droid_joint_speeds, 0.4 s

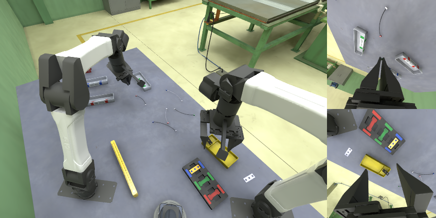R joints 42 -4 104 81 90 43, 203 -133 139, -2 -1 -100, 2 100 -1, 75. L joints 5 24 78 56 99 53, 507 251 118, 39 13 -91, -71 67 -22, 6. Camera -83 9 642, 65 8 -76, 12 -99 0

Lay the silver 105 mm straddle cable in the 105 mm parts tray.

[0.00, 0.00, 0.00, 0.00, 0.00, 0.00, 0.00, 0.14, 0.57, -0.58, -0.25, -0.02, 0.55, 0.99]
